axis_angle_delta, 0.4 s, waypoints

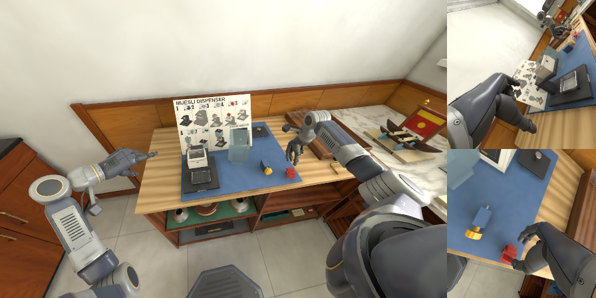R 513 -435 92, -49 11 -87, 85 -18 -50, 43, tips 15 18 125, 24 75 125, 6 76 125, -10 40 66, -21 39 59. L 518 209 211, 56 -33 -76, -31 77 -56, 69, tips 15 10 124, 15 -103 125, 6 -44 74, -10 -40 66, -21 -39 59. Base. Camera 113 -17 653, 69 -13 -71, -19 -98 0

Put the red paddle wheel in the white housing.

right position: 0.0 -0.2 -0.2; rotation: -0.79 -0.61 0.02 0.3; gripper: 4.3; thumb: 0.0 0.0 0.0; index: 0.0 0.0 0.0; middle: 0.0 0.0 0.0; ring: 0.0 0.0 0.0; little: 0.1 0.0 0.0
left position: 0.0 0.0 0.0; gripper: 6.9; thumb: 0.0 0.0 0.1; index: 0.0 0.0 0.0; middle: 0.0 0.0 0.0; ring: 0.0 0.0 0.0; little: 0.0 0.0 0.0
base: 0.0 0.0 0.0
